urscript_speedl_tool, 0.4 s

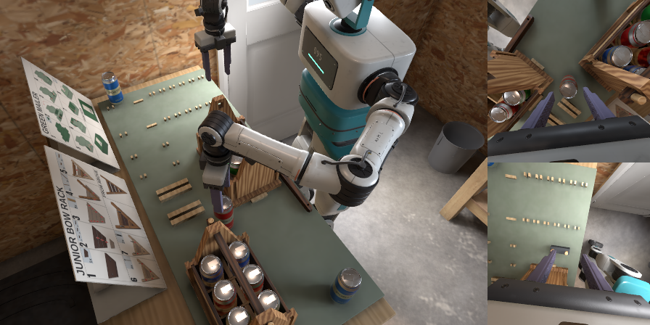R -91 762 1016, 0 100 -1, 87 0 50, 64. L -57 786 514, 0 100 0, -18 0 -98, 73. Base. Camera 967, 0 78 62, 100 0 0

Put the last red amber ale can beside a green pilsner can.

speedl(in_tool([0.000, 0.000, 0.000, 0.00, 0.00, 0.00]), a=5) # right
rq_move(127) # right
speedl(in_tool([0.002, 0.000, 0.047, 0.00, 0.00, 0.00]), a=5) # left
rq_move(109) # left
set_base([0.000, 0.000, 0.000])
